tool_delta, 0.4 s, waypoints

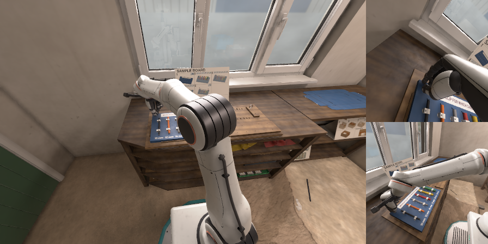R -193 517 664, 0 100 -1, 3 1 100, 0, tips 20 60 175, 30 84 178, 6 76 175, -14 57 94, -31 56 84. Base. Head -7 42. Camera 577, 0 67 74, 100 0 0

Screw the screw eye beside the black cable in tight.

R500506498499499574500t505505497i501500500m501491495r500500500l500500500 B500500500 E500500
